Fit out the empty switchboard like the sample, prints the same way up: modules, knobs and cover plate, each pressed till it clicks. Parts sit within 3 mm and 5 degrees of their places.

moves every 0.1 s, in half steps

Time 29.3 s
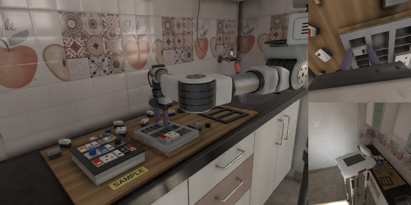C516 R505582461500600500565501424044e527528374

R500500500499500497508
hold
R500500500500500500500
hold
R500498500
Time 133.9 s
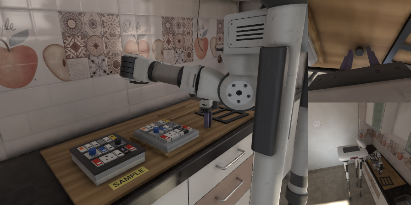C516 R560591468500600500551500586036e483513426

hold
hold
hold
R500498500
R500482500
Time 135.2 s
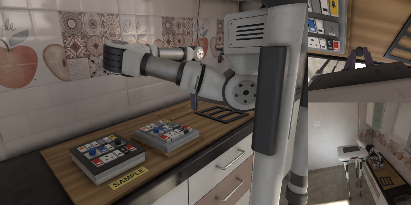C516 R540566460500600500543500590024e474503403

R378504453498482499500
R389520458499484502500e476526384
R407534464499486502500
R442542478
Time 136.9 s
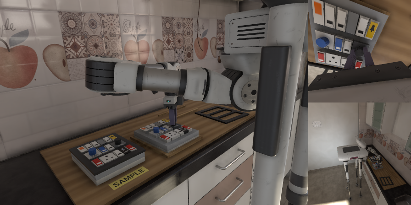C516 R518579452500600500533500594024e468512377

hold
R499512502
R499502502500498500511
R499500502
hold
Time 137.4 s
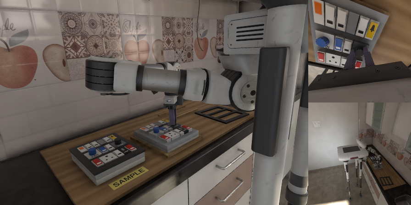C516 R518579452500600500533500595024e468512377

hold
R500496500
R500480500500502500500
R506464505500508500540
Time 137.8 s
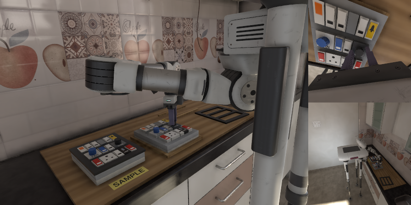C516 R517578452500600500533500594035e468511377

R532454526500530500540
R561454550500556500540
R586468570500578500527e513500620
R600488579498590499500
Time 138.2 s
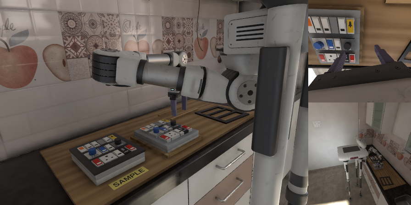C516 R528569461499600500563500578090e470508392

R606500581499596497500
R605502583501596498500
R605500583503596499500
R607500584500596500500
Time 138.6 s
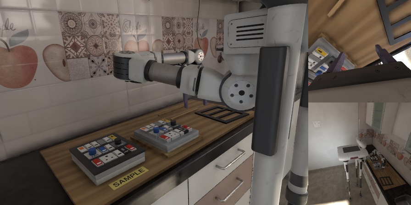C516 R550569478500600500598500520090e480511420

R605502583500596500500
R605502583501596498500
R605502583501596498500e590522596
R603506582501594498500e596524588
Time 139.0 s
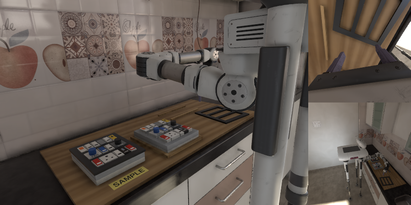C516 R572569495500600499589500454090e498514443

R594522574501586498500
R579540563503572499500
R548548540503546499500
R518546517
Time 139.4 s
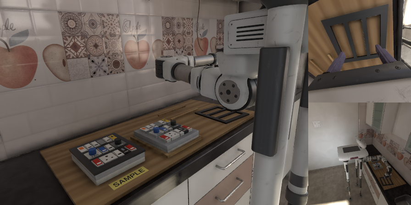C516 R588575507500600500555500417090e514519456

R500530504
R497512501500500500500
R497500501500500500500
hold
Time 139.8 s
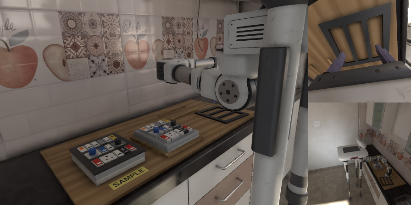C516 R588579508500600500554500416090e515521456

R500502500
R500512500
R502528501
R502544501
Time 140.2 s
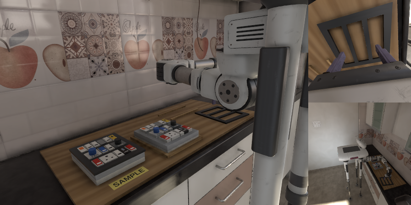C516 R588581508500600500554500416090e515522456

R502556501501500498500
R500550500
R498536499500500500474
R500516500
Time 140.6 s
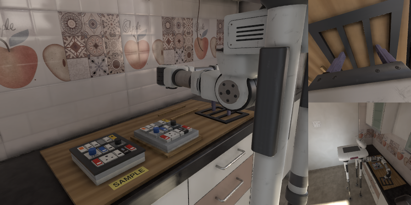C516 R588591508501600500554500416090e514527456

hold
hold
R500500500
hold
hold
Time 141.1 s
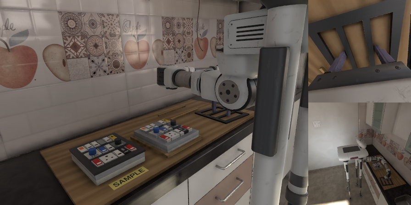C516 R588592508501600500554500416079e515528456

hold
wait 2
R500498500
R500482500
R500460500
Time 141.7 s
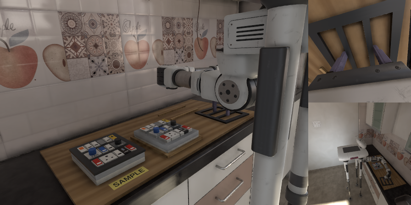C516 R588591508501600500554500416077e515527456

R499426502
R496400498
R475394482500498500500
R450406460500496500500
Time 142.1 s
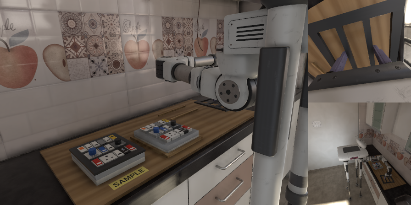C516 R587573506501600500554500416077e513518454

R423442438e422476444
R405474424499496502500e405496428
R395496417497494501500
R392498415498494499500
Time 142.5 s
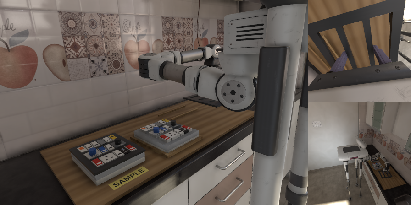C516 R569565492500600501557501418077e495515441

R392500413498494499500
R392500413500494500500
R394502414498494499500
R394500414498494499500
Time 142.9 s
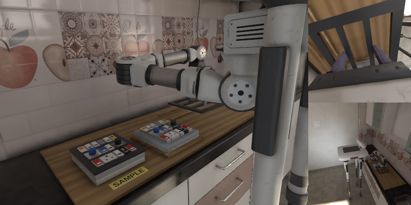C516 R549565477500600501560501420077e477516417

R394500414e445522365
R392500413499496502500
R392502413500494500500
R394504414500494500500
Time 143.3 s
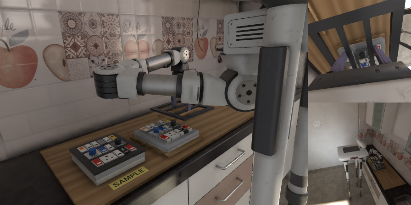C516 R525565457500600501563500422077e468520388

R403516423498494499500
R418530434
R450542460
R479542484
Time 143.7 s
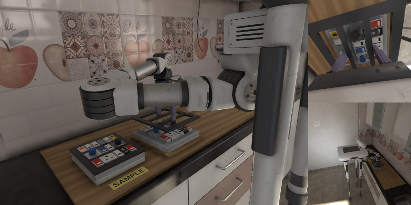C516 R509570444501600500565500424077e468526364

R496526498
R500510500
hold
hold
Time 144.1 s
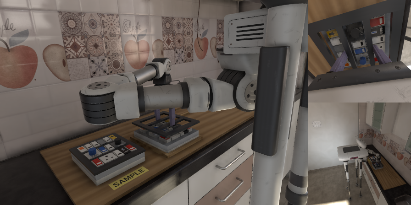C516 R508574443500600500565500424077e468527364

R498510499503498497500
R498522499506498492500
R499526497506500492500
R498522499504500495500
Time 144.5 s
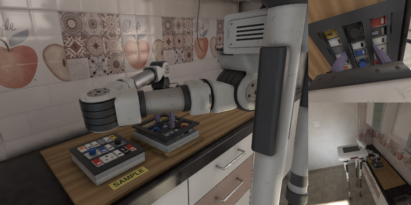C516 R508577443504600502566499424077e468531360

R502512501
R503504503e500512504
Re499510502
R501500503
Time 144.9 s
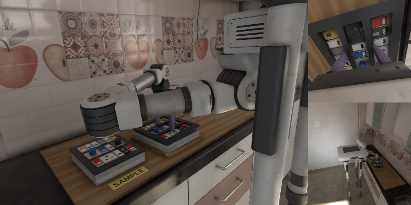C516 R508579443505600504565500424077e469534360

R502500501
hold
R502500501501500498510
R502500501501500498508
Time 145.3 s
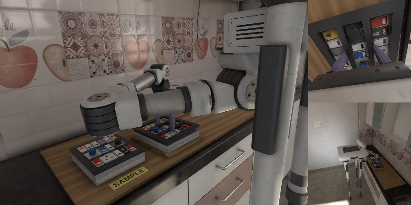C516 R508580443505600503565499424077e469534360

hold
hold
hold
hold
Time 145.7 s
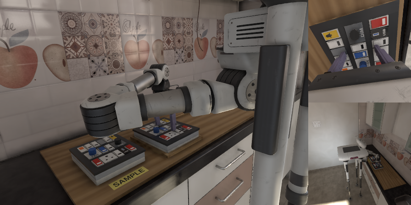C516 R508580444505600504565499424085e469534360

R500498500499500502500
R498492499495500506500
R498486499493498510500
hold
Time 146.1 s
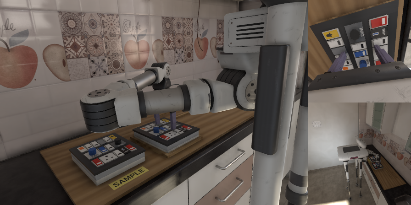C516 R508578444501600501565500424085e468531363

R500496500
hold
R500500500499500502467
hold
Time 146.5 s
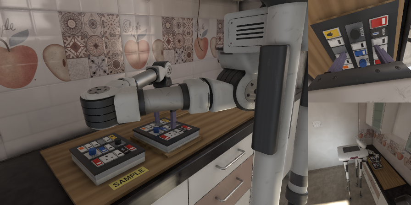C516 R508578444500600500566500425085e468530363

hold
hold
hold
hold
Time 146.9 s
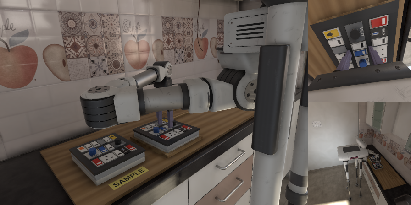C516 R508578444500600500566500425052e468530364

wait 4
R500510500
R500518500
R500524500
R499524502
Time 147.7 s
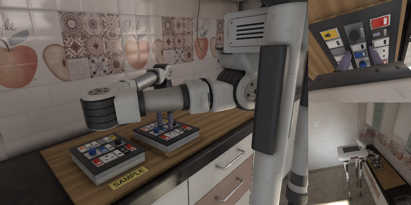C516 R508581444500600500566500425052e468531363

R502522501
R502524501
hold
hold
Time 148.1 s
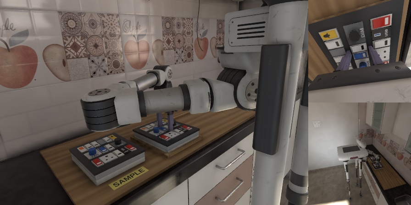C516 R508581444500600500566501425052e468532363

R500512500
R500500500
R500484500
R500464500501500498539
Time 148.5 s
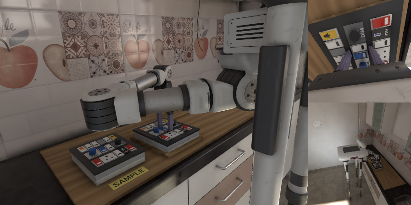C516 R508581444500600500566500425052e468531363

R496432498503500495500
R492408494507500490500
R484390486515500483500
R478384481522500477500
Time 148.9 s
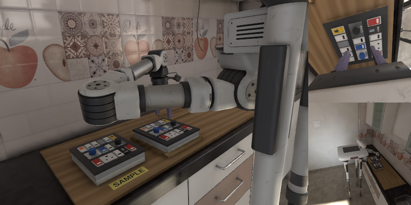C516 R507566443505600504566500425062e469526358

R476388480523500473500
R478400481522500475500
R483424485516500479500
R487448490511500485500
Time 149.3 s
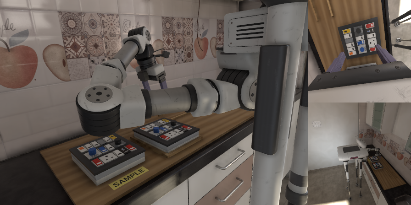C516 R502543439523595520566500425091e472527348

R494474495
Re507476481
hold
R500500500500500500500
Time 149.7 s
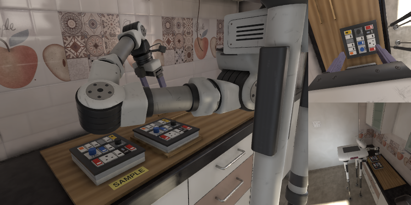C516 R502540438526594522566500425091e473524345

R500500500
hold
hold
hold
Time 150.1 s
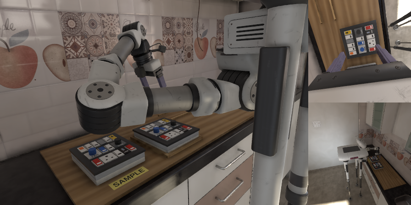C516 R502540438526594522566500425091e473525345

hold
hold
hold
hold
